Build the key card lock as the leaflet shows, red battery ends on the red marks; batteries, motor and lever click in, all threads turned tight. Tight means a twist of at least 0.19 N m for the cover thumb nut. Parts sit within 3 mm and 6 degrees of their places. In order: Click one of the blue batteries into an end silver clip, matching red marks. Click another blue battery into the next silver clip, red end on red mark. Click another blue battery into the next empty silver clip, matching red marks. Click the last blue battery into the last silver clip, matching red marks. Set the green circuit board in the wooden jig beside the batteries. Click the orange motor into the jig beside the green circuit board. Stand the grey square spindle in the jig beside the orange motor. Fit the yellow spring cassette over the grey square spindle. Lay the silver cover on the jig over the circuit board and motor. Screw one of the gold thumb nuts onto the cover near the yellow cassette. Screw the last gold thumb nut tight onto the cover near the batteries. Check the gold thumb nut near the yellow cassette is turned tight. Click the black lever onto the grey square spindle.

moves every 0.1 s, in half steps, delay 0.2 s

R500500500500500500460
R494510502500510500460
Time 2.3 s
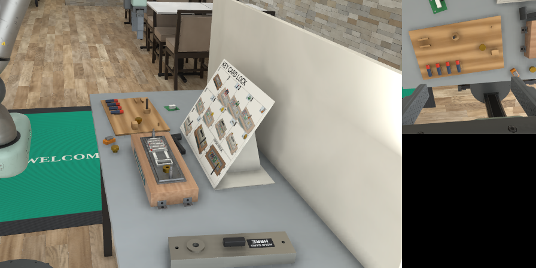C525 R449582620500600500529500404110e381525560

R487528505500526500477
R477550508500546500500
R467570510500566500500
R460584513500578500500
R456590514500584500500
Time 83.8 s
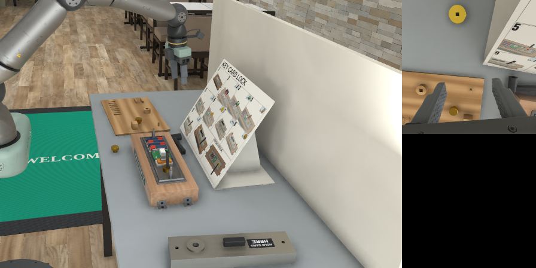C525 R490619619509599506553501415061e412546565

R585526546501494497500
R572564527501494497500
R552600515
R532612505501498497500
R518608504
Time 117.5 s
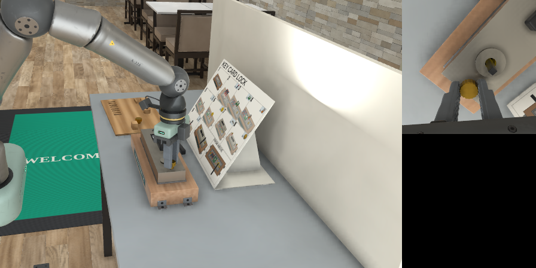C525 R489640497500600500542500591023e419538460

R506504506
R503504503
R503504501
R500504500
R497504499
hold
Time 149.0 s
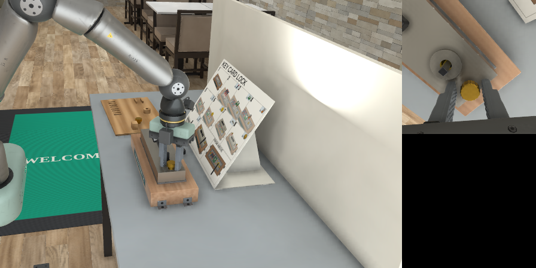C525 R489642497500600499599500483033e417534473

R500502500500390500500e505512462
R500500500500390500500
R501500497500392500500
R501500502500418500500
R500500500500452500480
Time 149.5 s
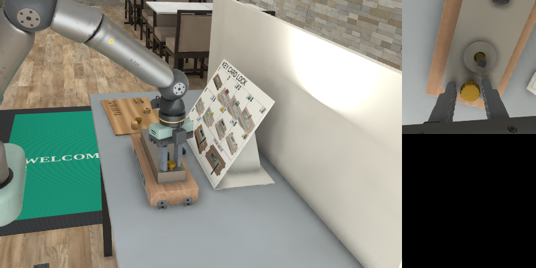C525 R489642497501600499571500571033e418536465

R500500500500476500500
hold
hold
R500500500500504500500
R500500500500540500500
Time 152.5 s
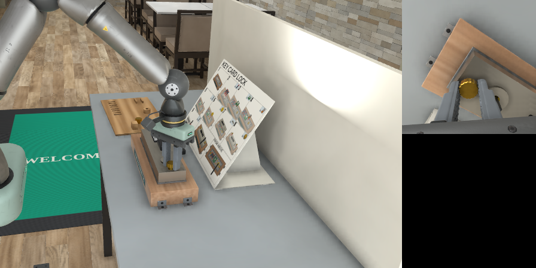C525 R490642498502600501425500566023e414532498

hold
R492504496499500503500
hold
R500500500500500500500
hold
hold
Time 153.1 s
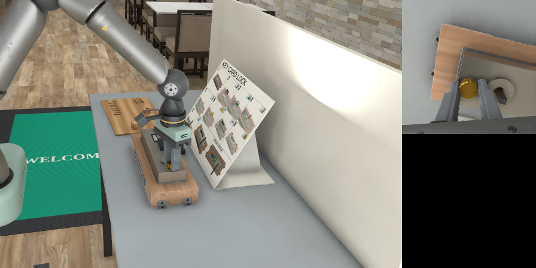C525 R490642497502600501443500582023e414532500

hold
R500500500500498500510
hold
hold
R497502499499470503500
R495502498497424503500
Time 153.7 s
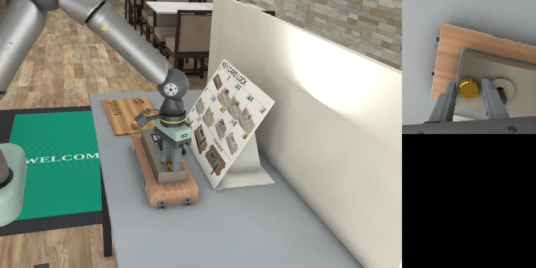C525 R490642497502600501442500582033e414532500

R495504498498398501500
R497504499500392500500
R499502498500390500500
R500500500500390500500
R500500500500390500500
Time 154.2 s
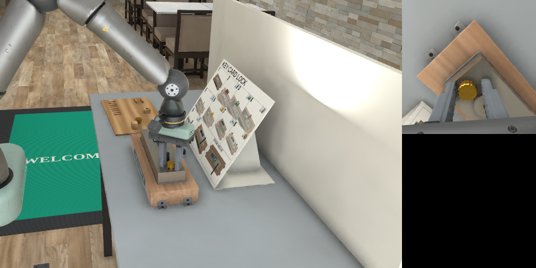C525 R489643497500600501403500525033e415532496

R500500500500390500500
R500500500500390500500
R500500500500390500500
R500500500500390500500
R500500500501390502500e505504468
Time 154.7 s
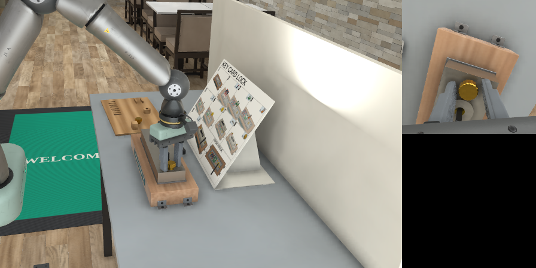C525 R489643497500600501439500421033e416532488

R496500501501392502500
R488500502499390503500
R484502504499388503500
R480502503500386506500
R481502501498386507500
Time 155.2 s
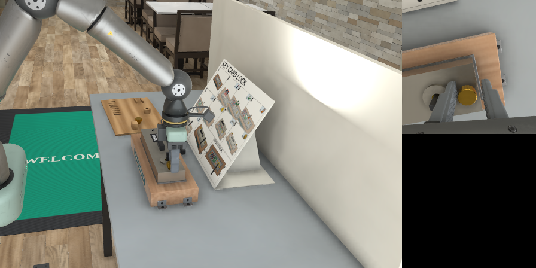C525 R491642497502600499538499407032e417533480

R475502494496386508500
R467506486493380511500
R494506494496382506500e510512464
R501502502497386503500e510514464
R500498500499388503500
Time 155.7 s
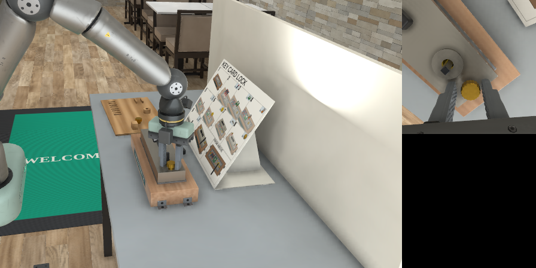C525 R489643497501600500599499488033e417534472

R500500500498388501500
R500500500500390500500
R500500500500412500500
R502500499500444500467
R498500501500472500500
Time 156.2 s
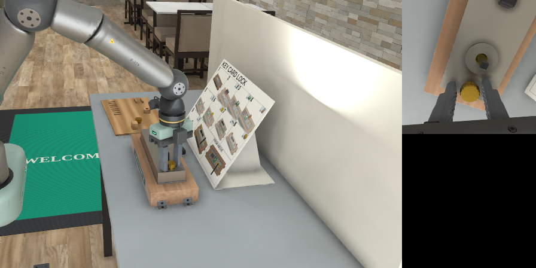C525 R489643497501600499566500575033e418537465

R500500500500490500500
hold
hold
R500500500500532500500
R500502500500580500500
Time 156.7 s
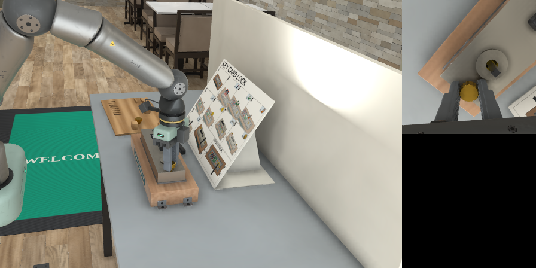C525 R489643497501600499543500590023e419538462

R500502500500608500500
R499502498500614500500
R497502499500614500500
R497502499500614500500e497492527
R497502499500616500500
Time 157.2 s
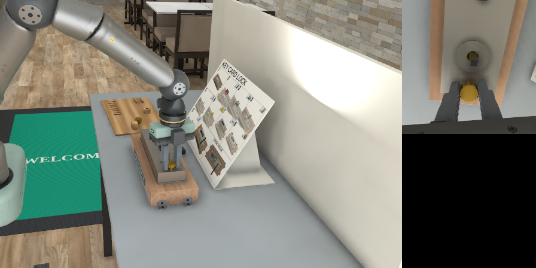C525 R489643497500600499596500528023e418535471

R497502499500616500500
R497502499500614500500
R496502499500614500500
R496502499498616501500
R496502501501618502500
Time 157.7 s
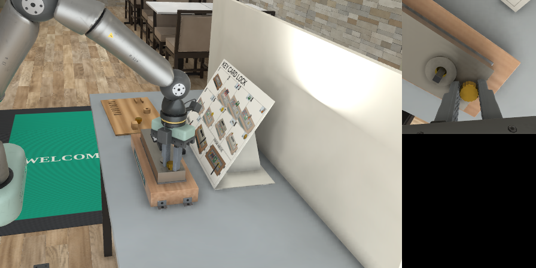C525 R489643497499600500576500435023e417533477

R496502501501616502500
R496502501501614502500
R496502501501614502500
R496502501501616502500
R498502501500614500500e497498520
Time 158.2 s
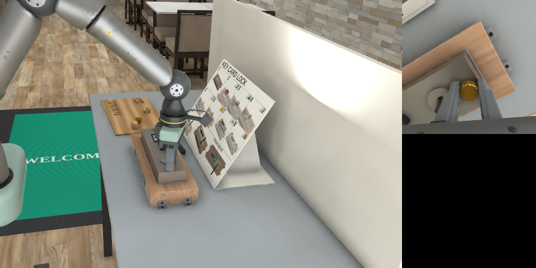C525 R489643497499600500465500407023e416532487

R498502501500614500500
R498502501500600500500
R499502503500580500500
R499502503500568500500
R498502501500564500500
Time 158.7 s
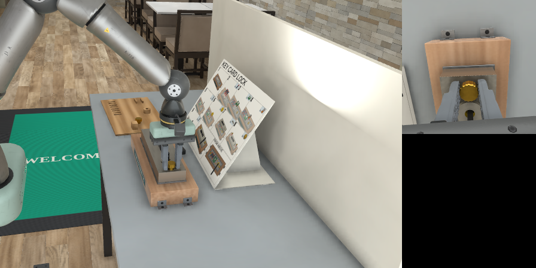C525 R489643497500600501403500475023e415532492

R498502501500564500500
R498502501500564500500
R498500501500564500500
R497500499501566502500
R497500499501566502500
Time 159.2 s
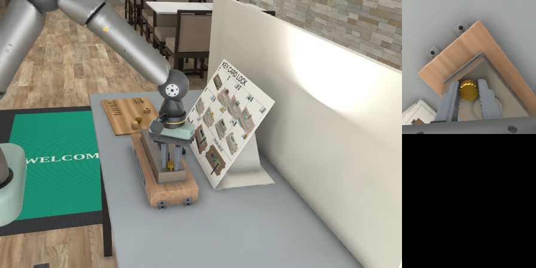C525 R489643497501600501409501541024e414532498

R498500501500564500500
R499500503500548500500
R498500501500522500500
hold
hold
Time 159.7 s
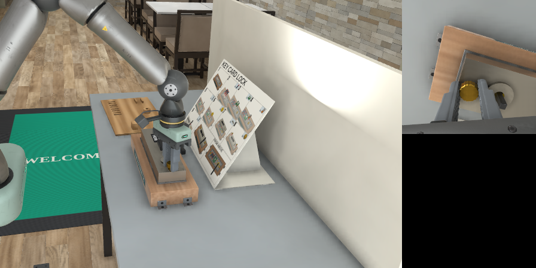C525 R489643497501600500440500580023e414533501

R498500501500500500511
hold
hold
hold
R496496508
